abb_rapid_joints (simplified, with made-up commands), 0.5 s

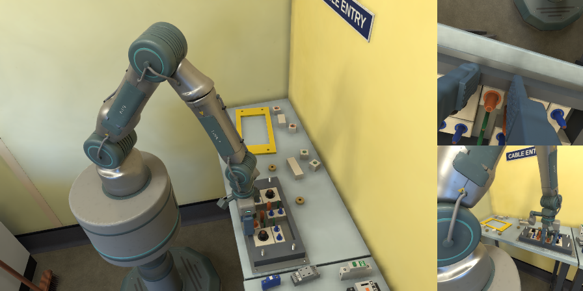R joints 46 32 127 1 21 -28, 327 -301 49, 0 1 -100, 33 95 1, 37. Torso joints 234. Base. Camera 40 -889 973, 27 69 -67, 89 -45 -11
MoveAbsJ [45.6,32.0,126.9,1.2,21.1,-27.7], v10, fine, tool0;
g_MoveTo 37.2;
Set_torso [234.3];
Set_base [0.0,0.0,0.0];

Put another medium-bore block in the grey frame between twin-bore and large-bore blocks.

MoveAbsJ [40.3,26.7,127.0,1.0,26.0,-26.7], v150, fine, tool0;
g_MoveTo 41.2;
Set_base [0.2,0.0,0.0];
